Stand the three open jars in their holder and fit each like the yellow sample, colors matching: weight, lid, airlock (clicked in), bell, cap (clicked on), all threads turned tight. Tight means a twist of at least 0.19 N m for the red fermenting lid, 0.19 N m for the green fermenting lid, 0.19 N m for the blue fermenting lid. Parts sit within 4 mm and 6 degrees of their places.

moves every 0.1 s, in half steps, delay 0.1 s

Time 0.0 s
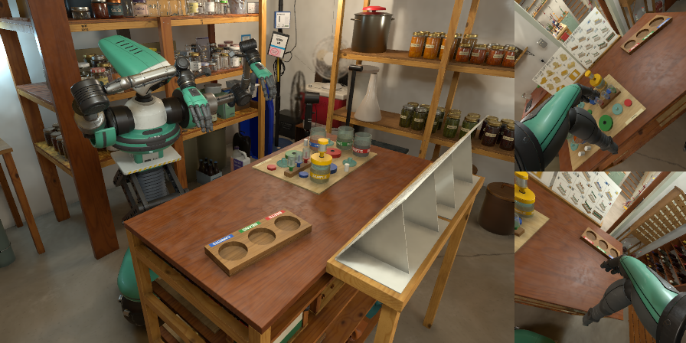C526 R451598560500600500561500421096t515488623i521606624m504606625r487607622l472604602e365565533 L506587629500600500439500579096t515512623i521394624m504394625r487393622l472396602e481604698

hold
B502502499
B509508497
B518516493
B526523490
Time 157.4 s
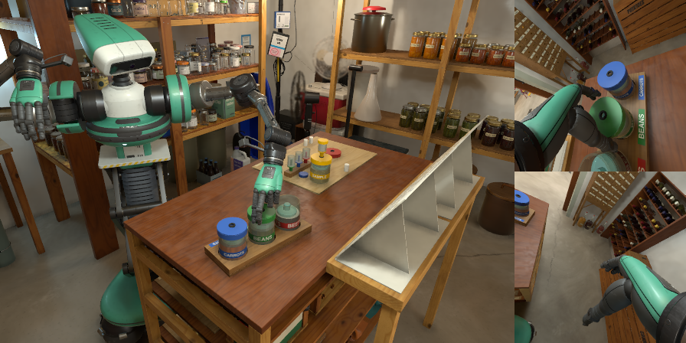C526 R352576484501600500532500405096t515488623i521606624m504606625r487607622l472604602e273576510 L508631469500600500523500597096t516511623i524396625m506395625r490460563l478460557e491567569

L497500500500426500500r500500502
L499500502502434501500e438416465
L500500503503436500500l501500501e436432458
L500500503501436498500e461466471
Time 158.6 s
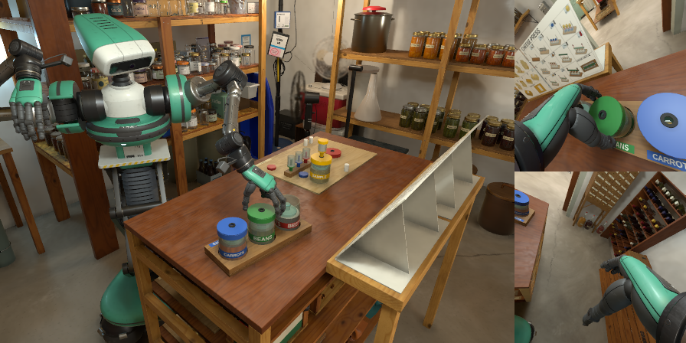C526 R351576484501600500532500405096t515488623i521606624m504606625r487607622l472604602e273576510 L508632469500600500403500525088t515503624i523401625m506399625r490460566l478461559e479556556

Lt500499500i500506500m500505500
Li500506500m500505500
Li500500501m500505500
Li500499500m500505500
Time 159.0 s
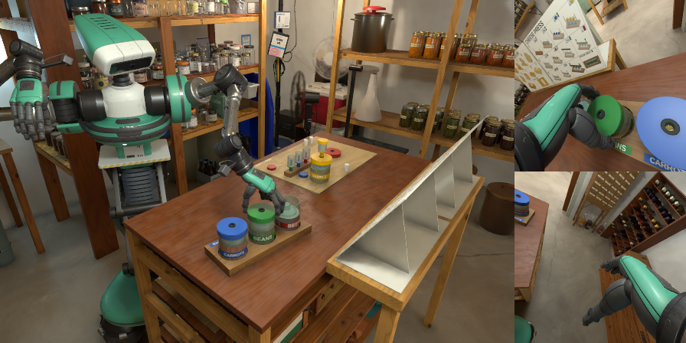C526 R351576484501600500532500405096t515488623i521606624m504606625r487607622l472604602e273576510 L508633469500600500402500521082t515502624i524406625m506405625r490460566l478461559e479557555

L499500502t500493501i500503500m500502500
Lt501473500i499514500m500511499r500500498l500499499
Lt503455495i499523500m500521498r500500497l501500497
Lt504446490i498528499m500526496l501499497
Li498528499r500500497
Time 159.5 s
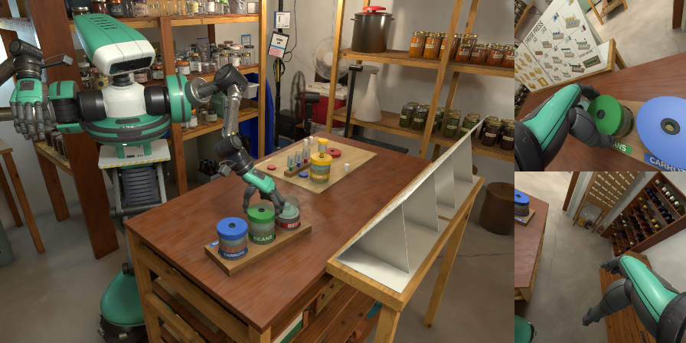C526 R351576484501600500532500405096t515488623i521606624m504606625r487607622l472604602e273576510 L508633469500600500402500521077t515499624i524407625m506408625r490460564l479461557e479557555

Lt504447489i498529498m500526495r500500497l501499498
Ll500500498
Lr500500497l500500498
L500500500500502500500
L501504498500530500500m500527495r500499497l500499498
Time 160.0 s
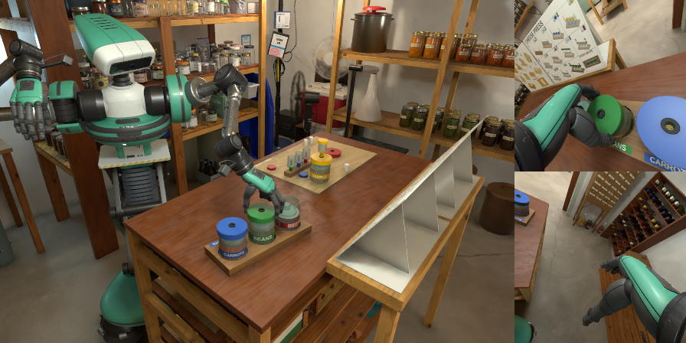C526 R351576484501600500532500405096t515488623i521606624m504606625r487607622l472604602e273576510 L508633470500600500402500521076t515499625i524407625m506408625r490460561l479460555e479557556

L501510498499568502500
L501514498499590502500
L501520498499594502500r500499498l500499498
L500524497499594502500
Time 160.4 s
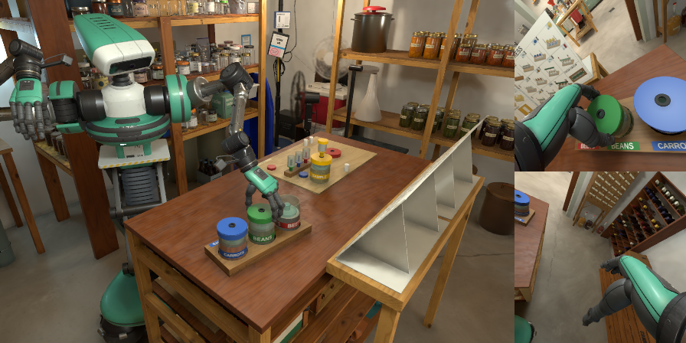C526 R351576484501600500532500405096t515488623i521606624m504606625r487607622l472604602e273576510 L508634469500600500414500552076t515499624i524407625m506408625r490459558l478459553e486558564

L500526497500594500500
L501528498500594500500t505447488m500526495r499498499
L503530500500594500500
L503534500502592501500
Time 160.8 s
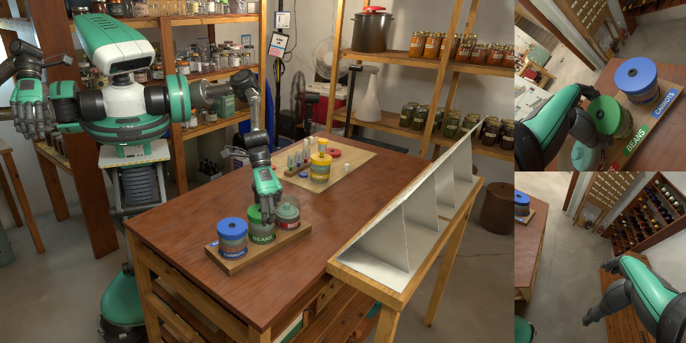C526 R351575485501600500532500405096t515488623i521606624m504606625r487607622l472604602e273576510 L508635469500600500476500597076t512499624i524407625m506408625r490458556l478458551e493567573

L503536500502592501500
L501534498500566500500
hold
L503532500502506501500
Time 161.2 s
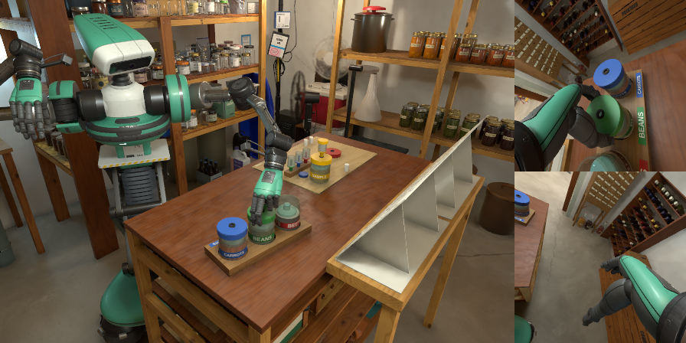C526 R351576485501600500532500405096t515488623i521606624m504606625r487607622l472604602e273576510 L508635468501600499537500593076t513499624i524407625m506408625r490457556l478458551e490571565

hold
hold
L503502497t504454492i498524499m500522497
L500500500t501480500i499510501m500509500
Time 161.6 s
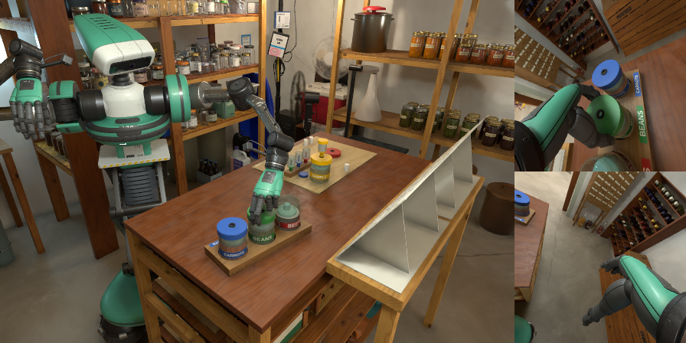C526 R351575485501600500532500405096t515488623i521606624m504606625r487607622l472604602e273576510 L508635468501600499539500592076t514499624i524407625m506408625r490457556l478458551e490571564

Lt500501500i500500501m500501500
Li500499500m500499500
Lt499501500i500499500m500499500
Lt500501500i500498500m500498500
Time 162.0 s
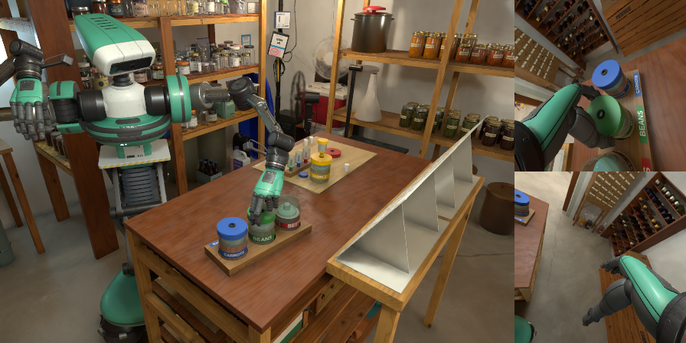C526 R351576484501600500532500405096t515488623i521606624m504606625r487607622l472604602e273576510 L508634468500600500539500592081t514502624i525405625m506406625r490457556l478458551e490570565

Lt500503500i500496500m500496500
Lt501509499i499493500m500490500r500501502l500501501
Lt501509499i499493499m500490500r500502506l501502505
L500496500500496500500t501505499m500494500r500501504l500502504
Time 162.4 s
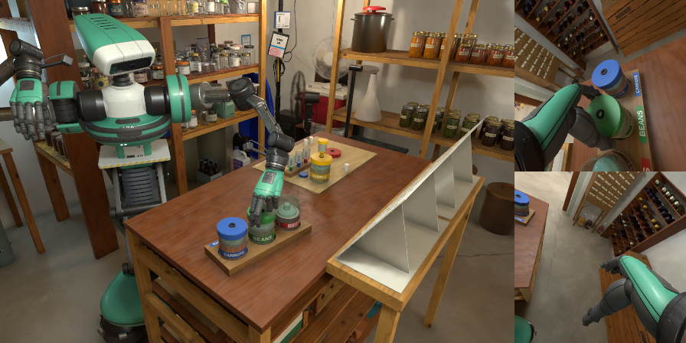C526 R352576484501600500532500405096t515488623i521606624m504606625r487607622l472604602e273576510 L508635468500600500539500592087t513504624i525402625m506403625r490457556l478458551e490571565

L500486500500484500500t501501500i500498500r501503504l501501506
L500478500500468500500r500501505
L499484502500442500500l501500504
L496496502500422500500r500499503
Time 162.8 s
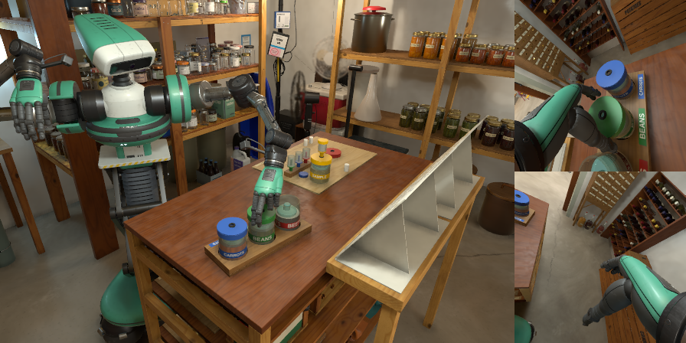C526 R352576484501600500532500405096t515488623i521606624m504606625r487607622l472604602e273576510 L508632468500600500527500596096t515511623i524395625m506395625r490460562l479461557e491567567

L495500503500426500500e459414490
L497500503500438500500r500500501
L500500503503444500500t500499500e445440466
L500502503503444500500e466470478
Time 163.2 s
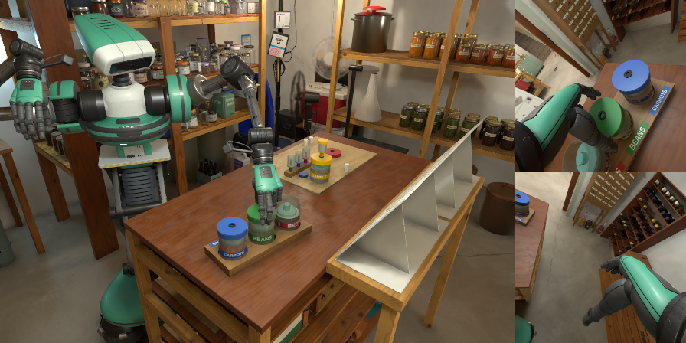C526 R351576484501600500532500405096t515488623i521606624m504606625r487607622l472604602e273576510 L507632468500600499475500597096t515511623i524396625m506395625r490460565l479460559e483551567

L500502503503442500500e486492489
L502500501500440500500e496504489
L500498500500436500500e499512486
L500500500501424498500e499526476
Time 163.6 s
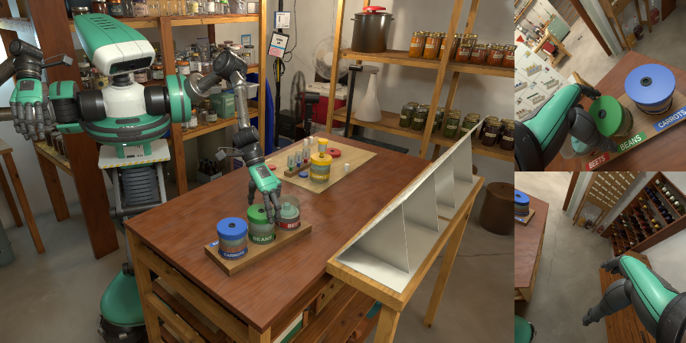C526 R351576484501600500532500405096t515488623i521606624m504606625r487607622l472604602e273576510 L508632469500600501441499581096t515510623i524396625m506395625r490460566l479460560e479547563

L500502500501414498500t500493501i500504500m500504500e501542464
L500510500501428498500t500491501i500506500m500506500e502548466
L500520500500452500500t500492501i500506500m500506500e501542473
L500518500500476500500t500494500i500506500m500506500e501528483
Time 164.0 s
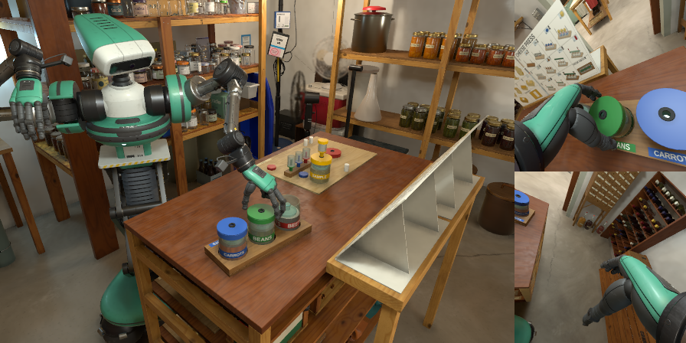C526 R351576484501600500532500405096t515488623i521606624m504606625r487607622l472604602e273576510 L508632469500600500405500531090t515504624i524400625m506399625r490460566l479460560e479555557

Lt500499500i500507500m500506500
Li500506500m500506500
Li500501500m500506500
Lt500489501i499506501m500504500
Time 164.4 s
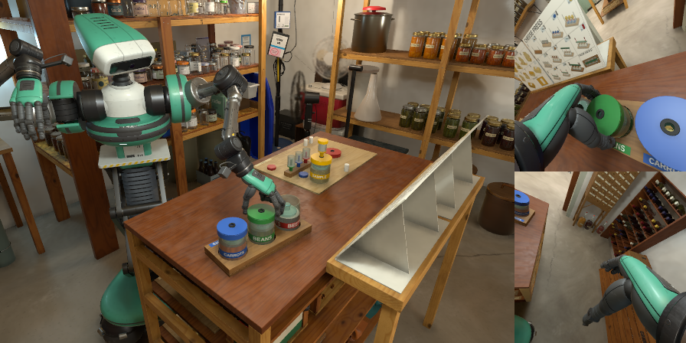C526 R351576484501600500532500405096t515488623i521606624m504606625r487607622l472604602e273576510 L508635469500600500402500520083t515503624i524405625m506406625r490460566l479460560e479558555

Lt501468499i499516501m500512499r500500498l500500498
Lt503450493i498526499m500521497r500500497
Lt504445490i498529499m500525496l501500497
Lt504446489i497531498m500527496r500500497
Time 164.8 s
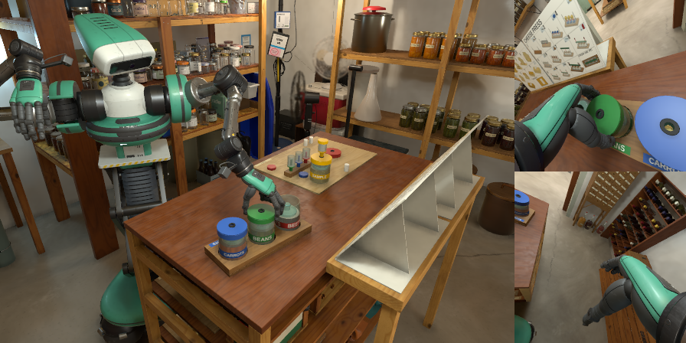C526 R351576484501600500532500405096t515488623i521606624m504606625r487607622l472604602e273576510 L508635469500600500402500521079t515500624i524406625m506407625r490460564l479460558e479558555

Lr500500497l501499498
Ll500500498
Lr500500497l500500498
L502500501500506500500
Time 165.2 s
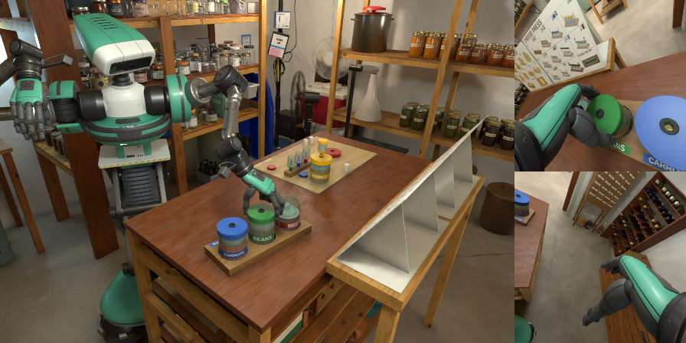C526 R351576484501600500532500405096t515488623i521606624m504606625r487607622l472604602e273576510 L508635469500600500402500521078t515499624i524406625m506407625r490460561l479460556e479558555

L503506500500540500500r500499497l500499498
L503510500499574502500
L500516500499590502500
L500520500499594502500i498531498r500499499l500499498
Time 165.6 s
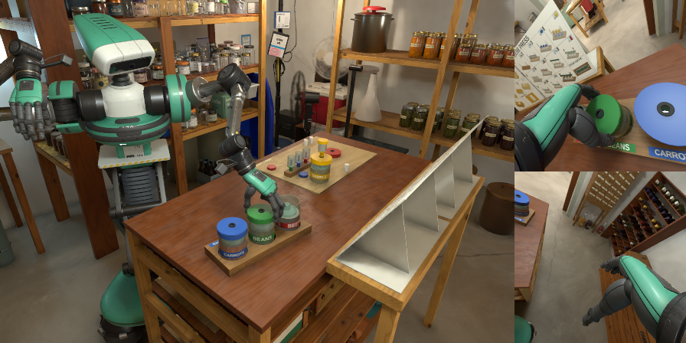C526 R351576484501600500532500405096t515488623i521606624m504606625r487607622l472604602e273576510 L508635469500600500412500547078t515499624i524406625m506407625r490460558l478459553e484558561

L501524498499596502500
L500526497500594500500
L501528498500592500500i498530498r499499499
L503532500500590503500
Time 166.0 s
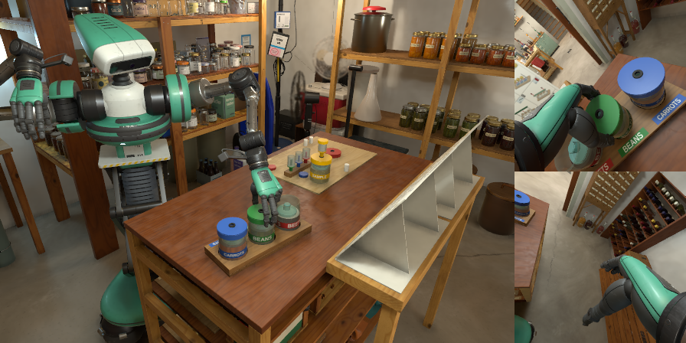C526 R351575485501600500532500405096t515488623i521606624m504606625r487607622l472604602e273576510 L508636469500600500464500593078t513499624i524406625m506407625r490459557l478458551e492564572

L503534500502590504500
L502536501502590501500
L501534498498560499500
L501534498500524500500
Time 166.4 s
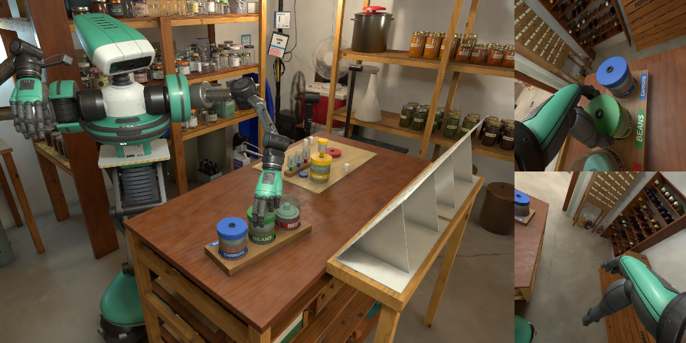C526 R351575485501600500532500405096t515488623i521606624m504606625r487607622l472604602e273576510 L508636468500600501521500598078t513499624i525407625m506407625r490458556l478458551e491571566

hold
hold
L503502497t503458495i497522500m500520498r500499499
L500500500t501485501i499507501m500507500r500499500
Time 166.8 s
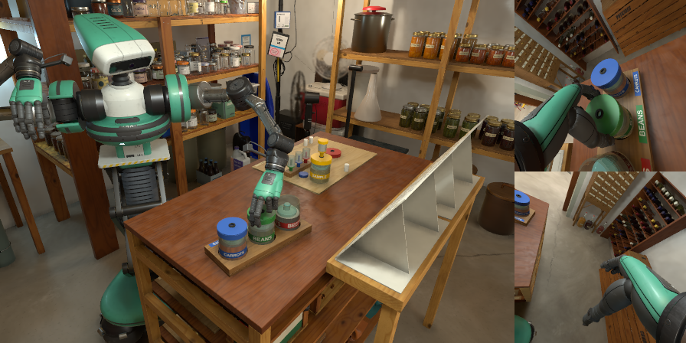C526 R351575485501600500532500405096t515488623i521606624m504606625r487607622l472604602e273576510 L508636468501600499539500592078t514499624i525407625m506407625r490458556l478458551e489571563

L498500499t500501500i501500500m500500501r500501500
Lt499501500i500499500m500499500r500501500
Lt499501500i500498500m500498500
Lt500501500i500498500m500498500
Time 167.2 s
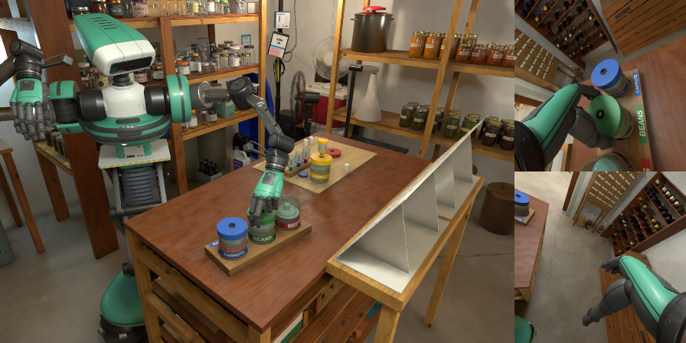C526 R352576484501600500532500405096t515488623i521606624m504606625r487607622l472604602e273576510 L508635468500600500539500592082t514503624i526405625m506406626r490458556l478458551e490570564

L500500500t500505500i500495500m500495500r500500502l500501501
L500498500500496500500t501509499i499491500m500490500r500501504
L500488500499484502500t501507499m500492500l501502505
L499478502500468500500t501503500i498497500r500501506l501501504
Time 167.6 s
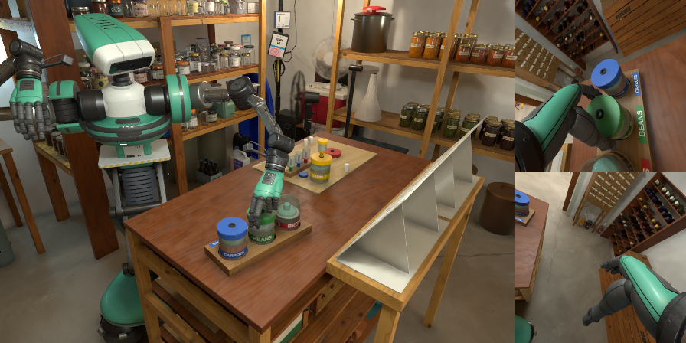C526 R352576484501600500532500405096t515488623i521606624m504606625r487607622l472604602e273576510 L508635468500600500538500592094t514508624i525399625m506400626r490459558l478459552e490570564

L497484503501440498500
L496496502501420498500r500500504l500500502
L497500503500426500500r500500502e454414486
L500500503500442500500t500499500r500500502l500500502
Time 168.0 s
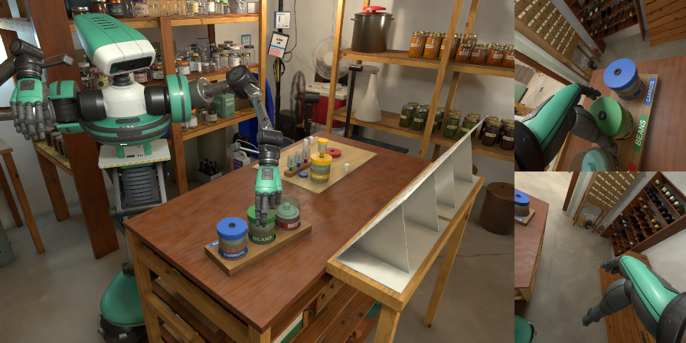C526 R352576484501600500532500405096t515488623i521606624m504606625r487607622l472604602e273576510 L507633468500600501498499600096t515511623i524395625m506396625r490460564l478460556e488558568

L502500501500450500500e453450472
L500500503502450501500l500500502e476476485
L497500503503446500500e492494494
L499500502501442498500l501500501e496504492
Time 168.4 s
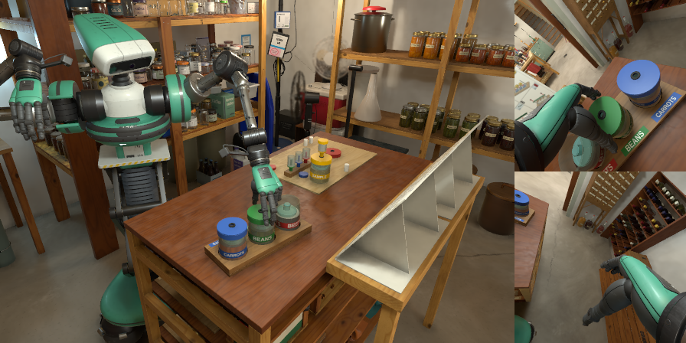C526 R351576484501600500532500405096t515488623i521606624m504606625r487607622l472604602e273576510 L508633469500600500458500591096t515511623i524396625m506396625r490460566l478460558e479547564

L500500500500438500500e497510487
L500500500500426500500l501501501e499522479
L501498498501414498500t500497501i500501500m500501500e500536469
L502510501501422498500t500493502i500505501m500504500e502548466
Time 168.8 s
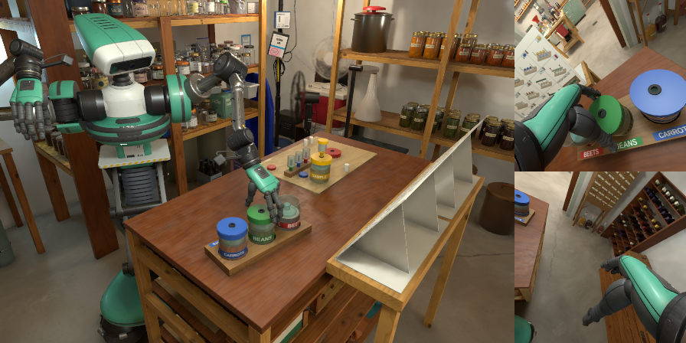C526 R352576484501600500532500405096t515488623i521606624m504606625r487607622l472604602e273576510 L508633469499600500425499567096t515511623i524396625m506396625r490460566l479460559e479549561

L500518500501444498500t500494501i500505500e503548471
L500520500500470500500i500506500m500505500e502534481
L500510500500490500500t500502500i500504500m500505500
Li500505500m500505500
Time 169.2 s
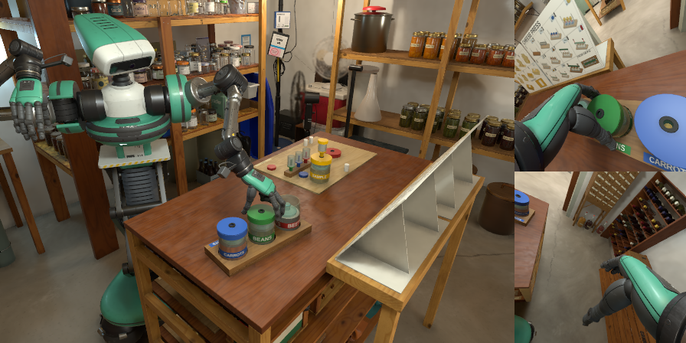C526 R351576484501600500532500405096t515488623i521606624m504606625r487607622l472604602e273576510 L507635469500600500403500523092t514507624i523401625m506399625r490460566l479461560e479558555

Li500505500m500505500
Li501500500m500505500
Li500499500m500505500
Lm500505500
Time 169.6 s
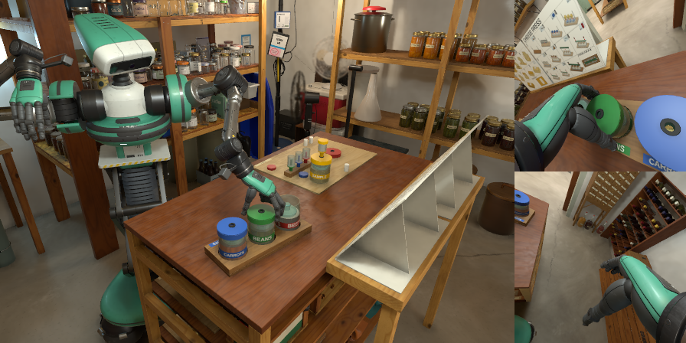C526 R352576484501600500532500405096t515488623i521606624m504606625r487607622l472604602e273576510 L508636469500600500402500521087t515508624i524405625m506406625r490460566l479461560e479558555

L499498502t501487503i499508501m500506500l500500499
Lt501467503i499518501m500515498r500500497l500500498
Lt502448498i499527499m499525496l501500497
Lt502449497i498528499m499526495r500500497
Li498529498m500528494r500500497l501499497
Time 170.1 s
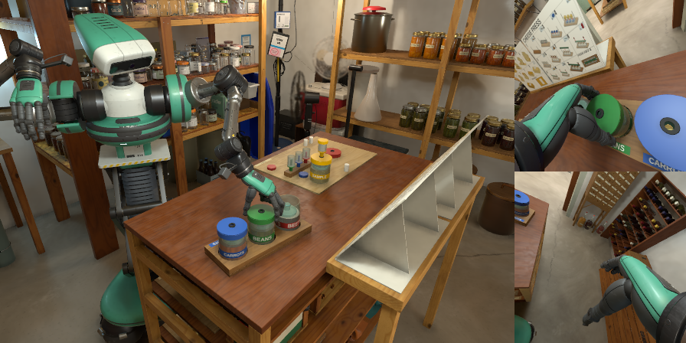C526 R351576484501600500532500405096t515488623i521606624m504606625r487607622l472604602e273576510 L508635469500600500402500521080t515502626i524406626m506407625r490460564l479461559e479558555

Li498530498r500500497
Lr500500497l500500498
Lr500500497l500500498
L500506500
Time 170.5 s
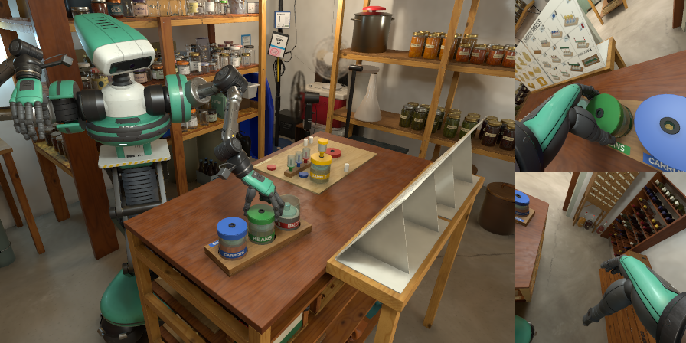C526 R351576484501600500532500405096t515488623i521606624m504606625r487607622l472604602e273576510 L508635469500600500402500521077t515499626i524406625m506408625r490460560l479461554e479558555

L500514500t502454496r500499497l500499498
L500522500
L500528500
L502532501m499527495r500499499l500499499
L502534501t503451495i498527499m499525496
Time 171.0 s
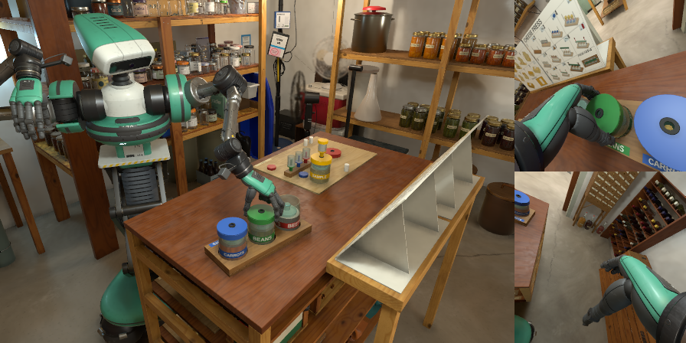C526 R351575485501600500532500405096t515488623i521606624m504606625r487607622l472604602e273576510 L508636469501600499402501521077t514500626i524407625m506408625r490459557l479460552e479559554

L502536501503522503500
L502534501503552503500r499499499l500499499
L503534503502570501500
L502534501502574501500
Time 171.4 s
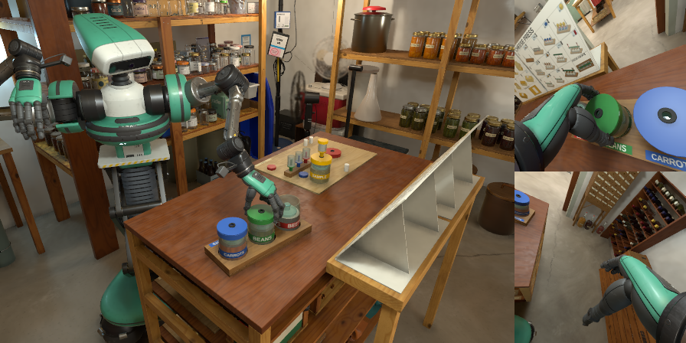C526 R351576485501600500532500405096t515488623i521606624m504606625r487607622l472604602e273576510 L508636469500600499407501538077t513499626i524406625m505408625r490459556l478459551e482559558

L502532501502562501500
L502534501502544501500
L502534501503532500500
L500534500503530500500
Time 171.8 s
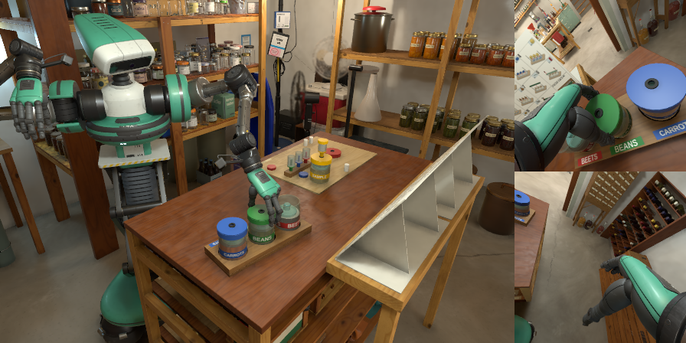C526 R351575485501600500532500405096t515488623i521606624m504606625r487607622l472604602e273576510 L508636469500600499433501574077t514499626i523406625m505408625r490458556l478458551e488560567

L500536500502524501500
L504504495500494500500
hold
hold
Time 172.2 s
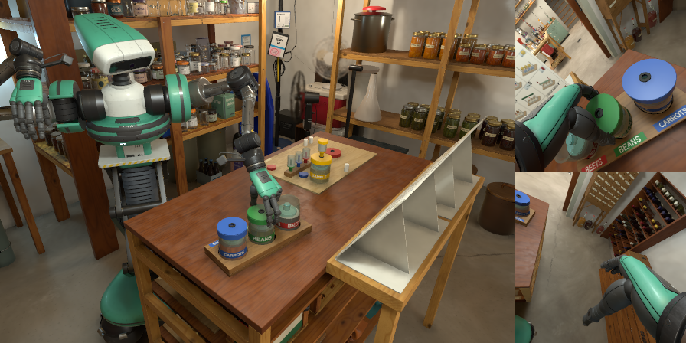C526 R351575485501600500532500405096t515488623i521606624m504606625r487607622l472604602e273576510 L508636469500600500440500580077t514499626i523406625m505408625r490458556l478458551e489561568

Lt506451495r500499500
hold
L501506498t505465499i498519500m500518498
L500502500t501490501i499505501m500505500
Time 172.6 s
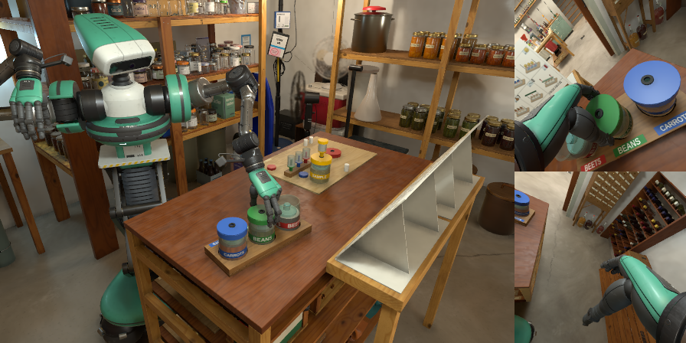C526 R351575485501600500532500405096t515488623i521606624m504606625r487607622l472604602e273576510 L508636468501600499439501579077t513500626i524407625m505408625r490457556l478458551e489561568

L498500499t499501500i500499500m500499500r500501500
Lt499501500i500499500m500499500
Lt500501500i500498500m500498500
L500500500t501500500i500498500m500498500
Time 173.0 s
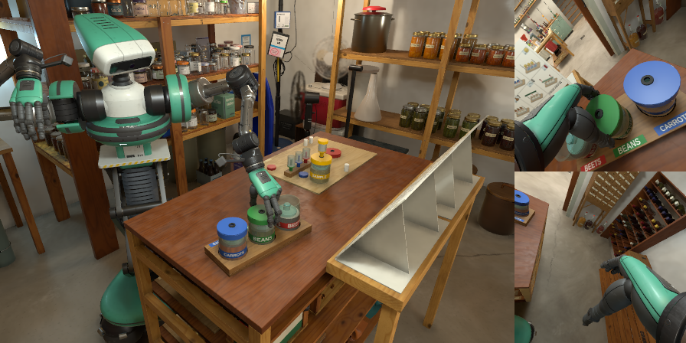C526 R351576484501600500532500405096t515488623i521606624m504606625r487607622l472604602e273576510 L508636468501600499439501579082t512503625i524405625m505406625r490458556l478458551e489560568

L500496500t501503499i500494500m500494500r500500502l500501501
L500486500t502506499m500492500r500500504l500502504
L500472500t502506499m501495500r500501503l500501503
L500460500t502505499i500497500m501495500r500501506l501501505
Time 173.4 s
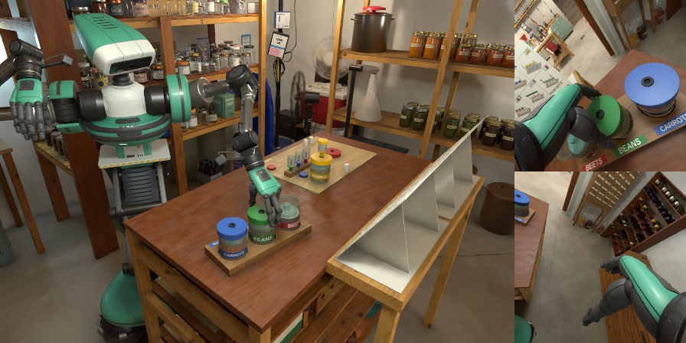C526 R352576484501600500532500405096t515488623i521606624m504606625r487607622l472604602e273576510 L508634468500600500438501579094t513508624i524398625m505399625r490459559l478460553e489560569

L500454500l501501504
L502460501t501500500m500498500r500500504l500500503
L500470500502500501500r500500502l500500502
L500484500r500500502
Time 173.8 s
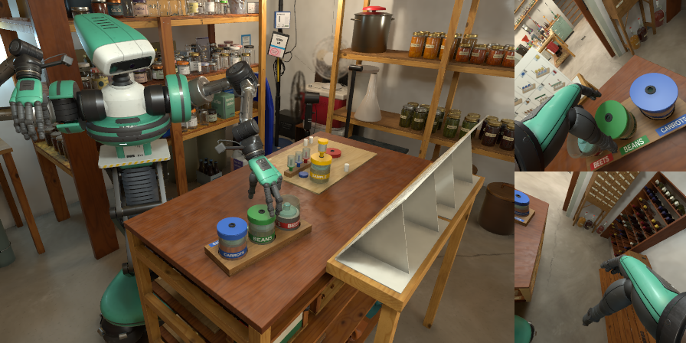C526 R351576484501600500532500405096t515488623i521606624m504606625r487607622l472604602e273576510 L508626468500600499438501579096t515511623i524398625m506396625r490459564l478460557e489557571

hold
Ll501500501
Lr500500501
Ll501501501
L503498503
L509496505501498498500
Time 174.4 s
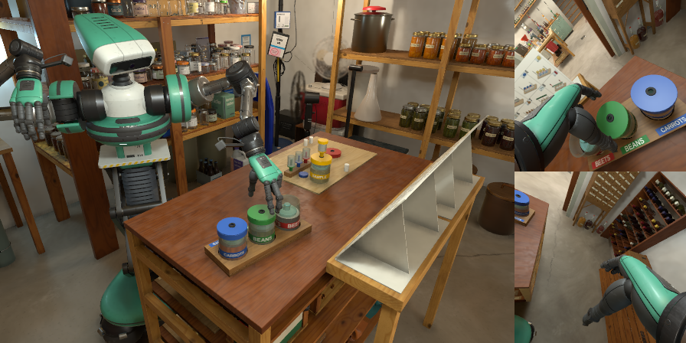C526 R351576484501600500532500405096t515488623i521606624m504606625r487607622l472604602e273576510 L508624468500600500438500579096t515510624i524398626m506396625r490460566l479460559e489557571

L520492511500496497500
L527486517501494496500e498486512
L537482525502492494500e497482513
L544476531502490494500e499482517
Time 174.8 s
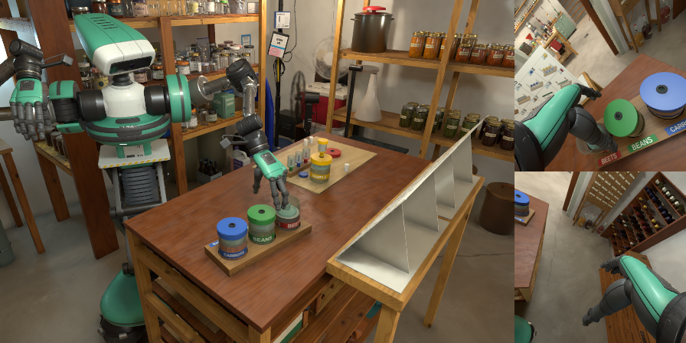C526 R352576484501600500532500405096t515488623i521606624m504606625r487607622l472604602e273576510 L513622471502600501436501577096t515510624i524398626m506396625r490460566l479461560e489555572

L554472538503488493500e500480523
L560466546503486493500e499476527
L568464555503484493500e498474532
L574462565503482493500e497474536
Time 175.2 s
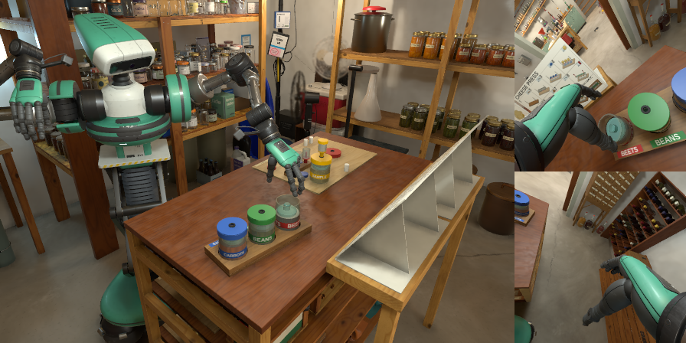C526 R351576484501600500532500405096t515488623i521606624m504606625r487607622l472604602e273576510 L525615481507600503429503570096t515510624i524398626m506396625r490460566l479461560e489551577

L578460576503478493500e496474540
L580458586502476494500e495474545
L581458597504474495500e495476550
L581458607503472497500e496478553
